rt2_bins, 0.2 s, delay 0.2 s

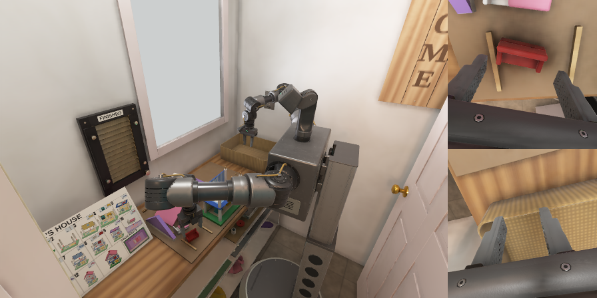R 450 -371 242, 0 0 -100, 99 -11 0, 41. L 437 296 71, 0 0 -100, -38 -92 1, 82. Base. Camera -79 851 924, 45 -76 -48, -86 -50 -1

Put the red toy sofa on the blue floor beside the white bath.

0 128 128 128 128 128 128 160 128 128 116 128 128 128 65 128 128 128
